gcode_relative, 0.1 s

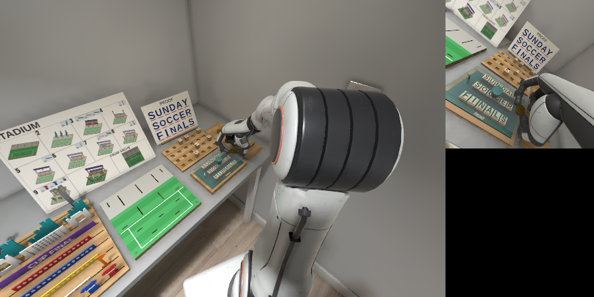R 537 -139 41, -1 0 -100, 92 40 -1, 2, tips 9 50 154, 39 82 155, 9 63 99, -14 58 89, -30 58 79. Camera 17 124 637, 66 -27 -70, -38 -92 0

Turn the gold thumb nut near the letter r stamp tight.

G91 G1 X0.0 Y0.0 Z0.0 A0.0 B0.0 C0.0 S0.0
M100 (thumb) 1.0 -0.5 0.0
